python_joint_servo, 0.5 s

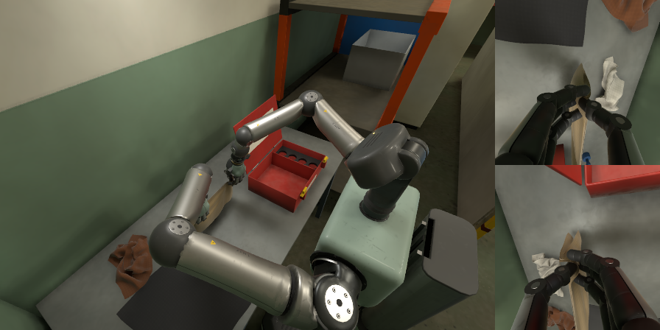R joints 115 23 -122 94 -62 9 -20, 622 -136 187, 23 0 -97, -97 0 -23, 0, tips 0 -9 144, 23 -6 141, 0 9 147, -23 -1 145. L joints 113 23 -117 94 -65 6 -20, 619 120 189, 24 -1 -97, 97 -1 24, 0, tips 0 11 144, 23 8 140, 0 -8 147, -23 3 145. Torso joints 737. Base. Camera 118 457 1016, 42 -60 -69, -82 -57 -1
right.servo_j([2.012, 0.404, -2.123, 1.642, -1.089, 0.152, -0.352])
right.gripper.move(0.000)
right.move_thumb(0.000, -0.009, 0.144)
right.move_index(0.023, -0.006, 0.141)
right.move_middle(0.000, 0.009, 0.147)
right.move_ring(-0.023, -0.001, 0.145)
left.servo_j([1.969, 0.402, -2.043, 1.641, -1.142, 0.113, -0.352])
left.gripper.move(0.000)
left.move_thumb(0.000, 0.011, 0.144)
left.move_index(0.023, 0.008, 0.140)
left.move_middle(0.000, -0.008, 0.147)
left.move_ring(-0.023, 0.003, 0.145)
torso.move(0.737)
base.move(0.000, 0.000, 0.000)

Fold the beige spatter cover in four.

right.servo_j([1.984, 0.476, -2.154, 1.897, -1.025, -0.113, -0.197])
right.move_thumb(0.000, 0.014, 0.130)
right.move_index(0.023, -0.008, 0.140)
right.move_middle(0.000, -0.009, 0.140)
right.move_ring(-0.023, -0.013, 0.139)
left.servo_j([1.925, 0.473, -2.061, 1.885, -1.093, -0.137, -0.204])
left.move_thumb(0.000, -0.014, 0.130)
left.move_middle(0.000, 0.009, 0.139)
left.move_ring(-0.023, 0.014, 0.138)
torso.move(0.738)
